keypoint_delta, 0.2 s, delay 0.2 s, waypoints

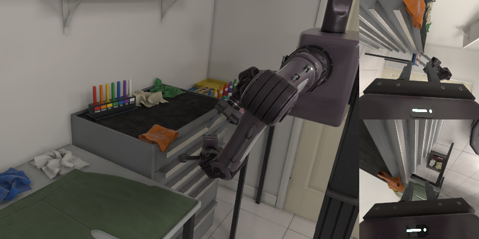R 174 548 1218, -58 76 -27, 80 49 -35, 30. L 130 525 1035, 0 19 98, -1 -98 19, 37. Base. Camera 1545, 3 39 92, 100 -7 0

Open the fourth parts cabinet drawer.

R542542513470468526467495541 L505489521453495497458511494 B501500500
